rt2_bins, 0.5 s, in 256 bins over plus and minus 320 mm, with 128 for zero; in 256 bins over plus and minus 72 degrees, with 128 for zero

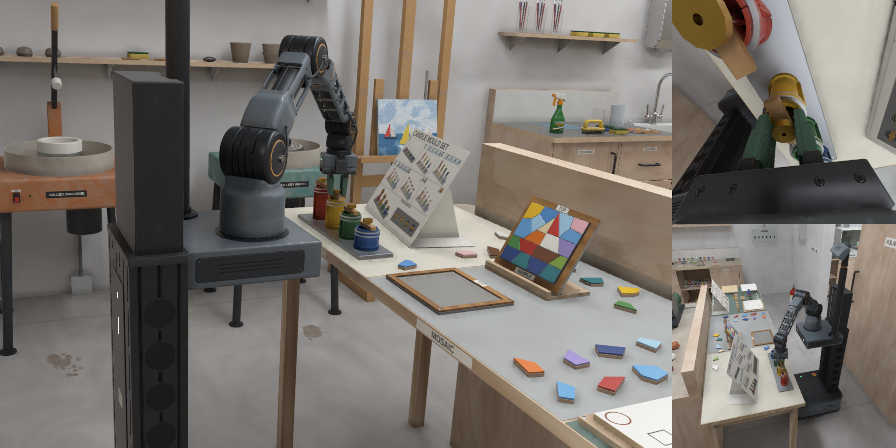R 437 373 970, -1 0 -100, 97 -24 -1, 24. Base. Camera -443 -1441 1426, 42 87 -27, 90 -42 5

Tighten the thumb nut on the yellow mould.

0 128 128 128 128 127 23 254 128 128 128
